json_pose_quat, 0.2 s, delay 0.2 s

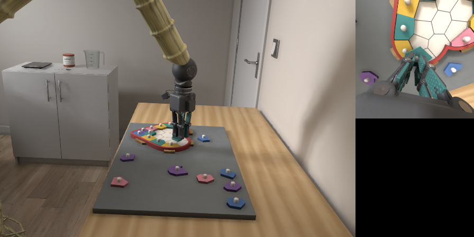R 769 -308 880, -1 0 -100, 98 20 -1, 11. Base. Camera 164 -1203 1310, 52 79 -33, 84 -54 4
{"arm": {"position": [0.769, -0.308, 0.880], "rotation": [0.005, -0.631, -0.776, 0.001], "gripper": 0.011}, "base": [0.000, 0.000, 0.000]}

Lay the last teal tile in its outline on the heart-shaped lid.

{"arm": {"position": [0.791, -0.303, 0.869], "rotation": [0.002, -0.666, -0.746, -0.002], "gripper": 0.000}}
